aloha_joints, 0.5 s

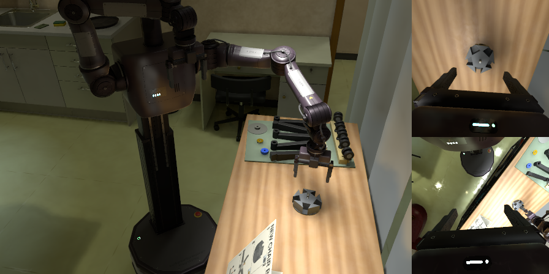R joints 170 10 -112 105 -55 74 -166, 307 26 564, 0 0 -100, 0 100 0, 110. L joints 93 48 -115 64 -70 11 63, 562 406 160, 0 0 -100, 70 71 0, 110. Torso joints 828. Base. Camera 1361 -419 1127, -74 35 -58, 45 89 -4
[1.628, 0.839, -1.999, 1.123, -1.230, 0.196, 1.106, 1.00, 2.965, 0.176, -1.954, 1.835, -0.959, 1.287, -2.899, 1.00, 0.828, 0.000, 0.000, 0.000]

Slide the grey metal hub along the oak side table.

[1.519, 0.804, -1.995, 1.058, -1.137, 0.187, 1.099, 1.00, 2.965, 0.176, -1.954, 1.835, -0.959, 1.287, -2.899, 1.00, 0.828, 0.000, 0.000, 0.000]
